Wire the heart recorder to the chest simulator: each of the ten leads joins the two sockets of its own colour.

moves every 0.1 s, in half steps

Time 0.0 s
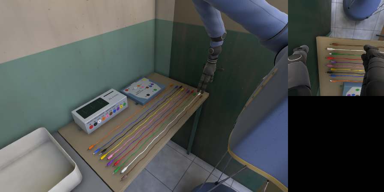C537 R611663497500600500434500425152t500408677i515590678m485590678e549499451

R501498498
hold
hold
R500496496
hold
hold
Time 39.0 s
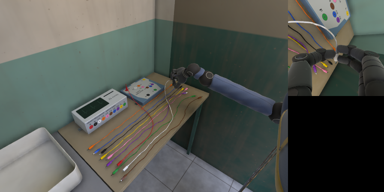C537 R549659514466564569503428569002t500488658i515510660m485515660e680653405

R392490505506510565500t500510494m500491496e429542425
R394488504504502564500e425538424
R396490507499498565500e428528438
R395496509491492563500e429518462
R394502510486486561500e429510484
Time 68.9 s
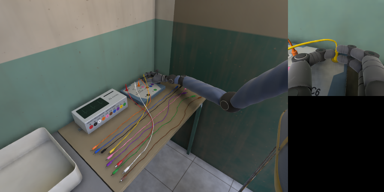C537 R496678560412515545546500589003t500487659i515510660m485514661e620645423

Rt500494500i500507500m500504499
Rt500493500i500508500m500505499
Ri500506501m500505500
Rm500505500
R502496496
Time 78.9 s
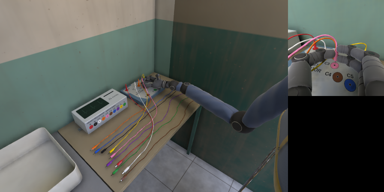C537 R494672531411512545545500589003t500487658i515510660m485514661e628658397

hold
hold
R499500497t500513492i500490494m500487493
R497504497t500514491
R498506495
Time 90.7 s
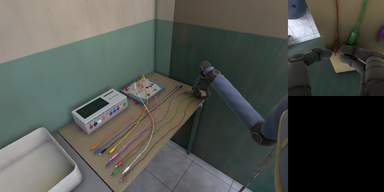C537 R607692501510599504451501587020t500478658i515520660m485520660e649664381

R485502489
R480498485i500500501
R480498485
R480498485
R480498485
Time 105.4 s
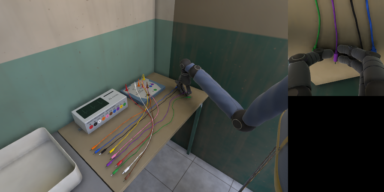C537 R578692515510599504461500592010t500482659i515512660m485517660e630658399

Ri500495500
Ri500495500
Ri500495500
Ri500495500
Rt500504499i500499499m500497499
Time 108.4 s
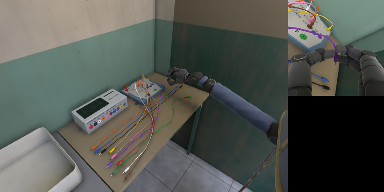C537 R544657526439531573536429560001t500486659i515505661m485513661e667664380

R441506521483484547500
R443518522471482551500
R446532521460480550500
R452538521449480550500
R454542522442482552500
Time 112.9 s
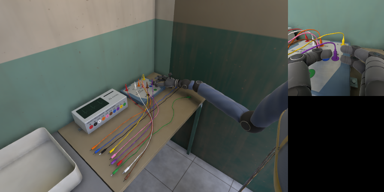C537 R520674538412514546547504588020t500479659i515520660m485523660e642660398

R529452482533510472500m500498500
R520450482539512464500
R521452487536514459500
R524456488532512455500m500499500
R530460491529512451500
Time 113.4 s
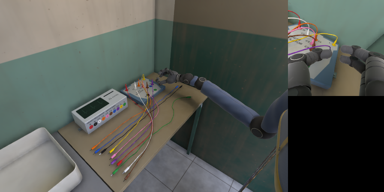C537 R526663535427528562548458577019t500479659i515520660m485521660e652662390

R537470494521510448500
R543478496516508446500
R543488500510506444500e537482552
R542496502503506441500e532474569
R542502504496504440500e522466583
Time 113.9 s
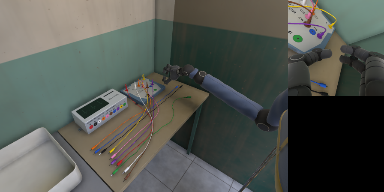C537 R538660535452554570523431569019t500479659i515520660m485520660e662659400

R541506506493500439500
R540510508490494440500
R540510508488490439500
R541512506485486442500
R540510508483482446500
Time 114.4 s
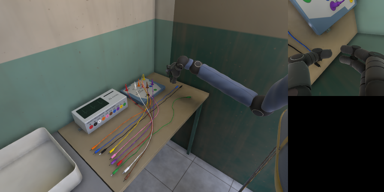C537 R551665537484578560479437575019t500479659i515520660m485520660e662650419

R539512505482476449500
R542514504481470451500
R540518503481466456500
R540518503482462460500
R539518501479464467500
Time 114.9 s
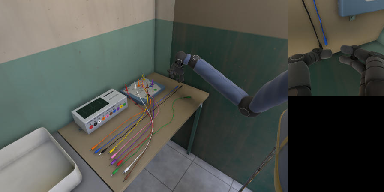C537 R563670538502589545436467569019t500479659i515520660m485520660e646651419

R535516499478470476500
R519510497485482485500
hold
hold
R501496498
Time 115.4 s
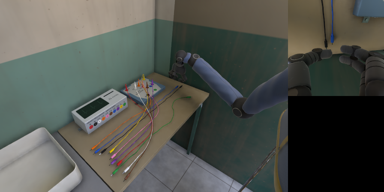C537 R566673538506593537426479564019t500479659i515520660m485520660e636651416

R501500498498500499500
R497516497486500498500
R493536495472498499500
R490546494466498499500
R492546492468498498500
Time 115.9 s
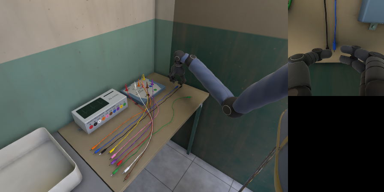C537 R565682537506598517425493566019t500479659i515520660m485520660e622649416

R495546491477498497500
R499546493488500497500
R500536494
R502526496500500500500
R500512496
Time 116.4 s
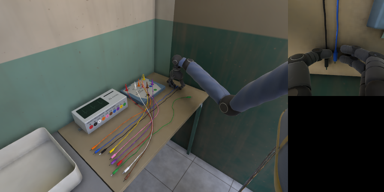C537 R565692536507599508425500566019t500479658i515520659m485520660e618647418

R499502497
Ri500500501
hold
Rt500503500i500498502m500497500
R502498496500498500500t500502499i500500501m500498499
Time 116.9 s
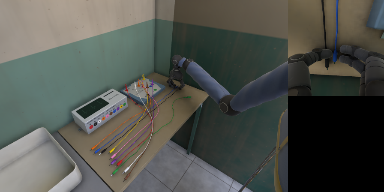C537 R564692536507599508425500566017t500480658i515519659m485519660e618647418

R503496497499496502500t500504498i500498500m500497499
Rt500506498i500496499m500496498
R502496496t500506497i500495498m500495498
Rt500505498m500495498
Rt500503499i500497499m500496499
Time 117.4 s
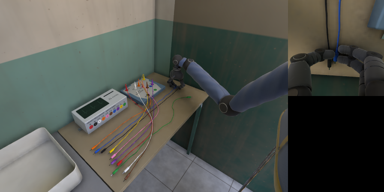C537 R565692536506600508424500565006t500486656i515514658m485514658e618647418

Rt500503500i500497500
Rm500496499
Rt500504499i500498500m500495499
Ri500497500
Rt500505498m500494498
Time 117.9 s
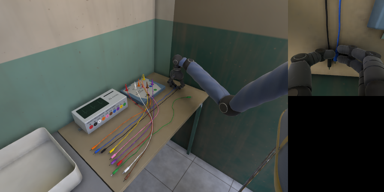C537 R565692536506599508424500565004t500487657i515512658m485514659e618647418

Ri500497499
Ri500497499
Rt500506498
hold
hold
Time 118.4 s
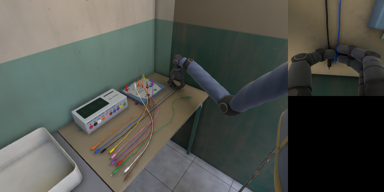C537 R565692536506599508424500565003t500487658i515512659m485514660e618647418

hold
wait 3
R501486498t500507496i500495498m500492497
R501472498t500509495i500494497m500491496
R499454497504500500500i500493497m500490496
R500442496513502501500m500490495
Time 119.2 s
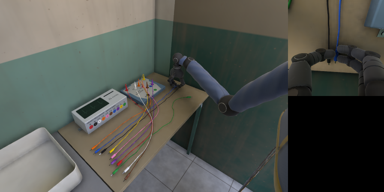C537 R565687536506599509424499565003t500487658i515511659m485514660e616647417

R502438494526510504500t500510494
R502440494536518508500
R501442492539524516500
R495446491535528525500
R485450489529532534500
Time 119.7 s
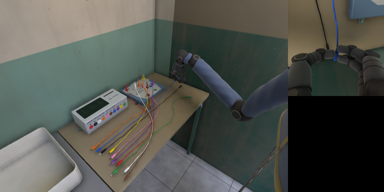C537 R564671535500593538438470573003t500487658i515511659m485514660e636653412

R474454485527532539500
R467462480525534545500
R462470478521532550500
R457476478521530554500e593500495
R457480478520528556500e599492502
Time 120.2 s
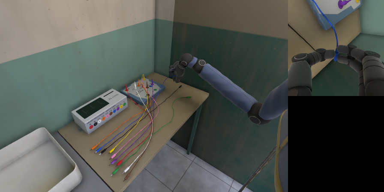C537 R554662531479577560482437575003t500487658i515511659m485514660e659655409

R457484478518522557500e582496490
R453486477517516559500
R452488476515512558500
R452488476513508557500e497528428
R453492478508504555500e485528425
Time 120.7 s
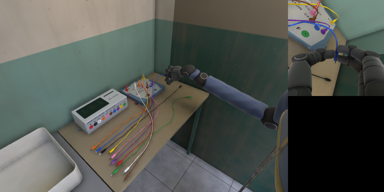C537 R540657526455551573529430566003t500487658i515511659m485514660e670658400

R451498482503500555500e475526429
R450506486497498555500e470522440
R452514491490496556500e467516454
R456524497483496558500e463512463
R461536501476494557500
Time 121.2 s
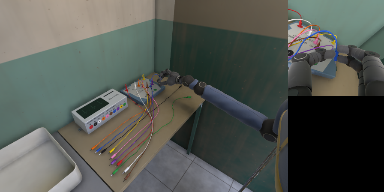C537 R526660524434526570558458570003t500487658i515511659m485514660e661663385

R465542507470494557500
R464544513466494555500
R459538522476496538500
R454530529487498516500
R456520529495500507500
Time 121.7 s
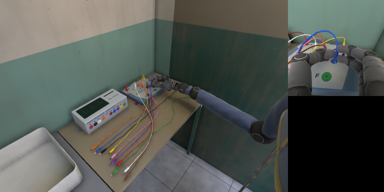C537 R515670529423513563563499577003t500487658i515511659m485514660e647664385

R465512522499500502500
R481504509
R495496502
hold
hold
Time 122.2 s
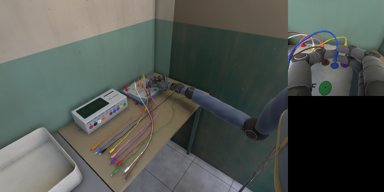C537 R510672533423512563563500577003t500487658i515511659m485514660e642663388

Rt500511493i500492495m500488494
R497500497503500497500t500513492i500490494m500487493
R498504495504500495500
R498506495503500497500
R500506496t500514492m500486493
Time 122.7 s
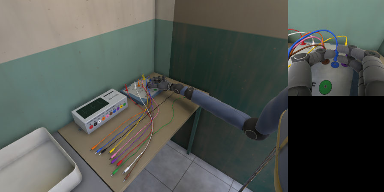C537 R509674533424513563563497577003t500487658i515511659m485514661e642663388

R500506496
R502508496
R502508496
R502508496
R502510496
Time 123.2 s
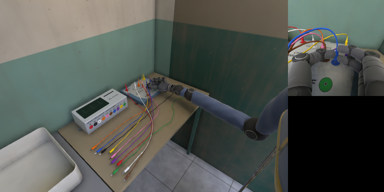C537 R509676533424512563563497577003t500488659i515511660m485514661e642663388

R504512495
R504512495
R504514495
R502516496
R502518496
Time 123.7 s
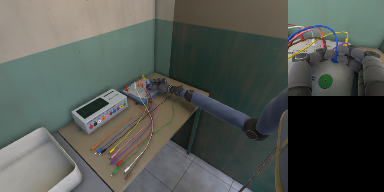C537 R510678532423512563563497577002t500487659i515511659m485514661e642663388

R502514496
hold
hold
hold
hold
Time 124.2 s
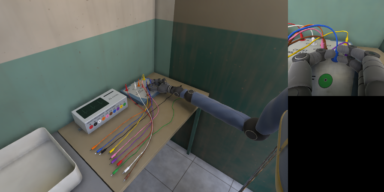C537 R510679533423512563563497577002t500487659i515511659m485514661e642662388

R502506494
R502504494i500489494
R502502494t500509493i500493496m500490494
Rt500500497i500501499m500498497
Rt500494500i500506501m500504499
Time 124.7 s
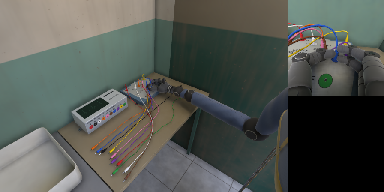C537 R510679533424512563563497577003t500487659i515511659m485513661e642663388

R502502494t500493500i500507501m500505499
Rt500493501i500506501m500505500
Rt500495500m500505500
Rt500497500i500501500
R504496495t500496501i500502500m500505501
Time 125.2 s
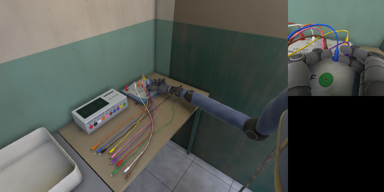C537 R510679532424512563563497577017t500479658i515518660m485518659e642663388

R519486484m500505501
R533470472503500497500m500504501
R534452471515500480500t500501500m500501500e549504490
R530442474529502460500m500498500e554498505
R528438479536504450500e550496514
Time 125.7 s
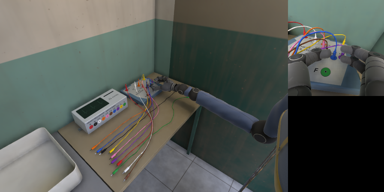C537 R517671526426517565562478575021t500477659i515520660m485522660e652664384

R528442484533504446500t500501500
R536452491527502444500
R546462499523502445500
R552476506515504443500
R556488510509504441500
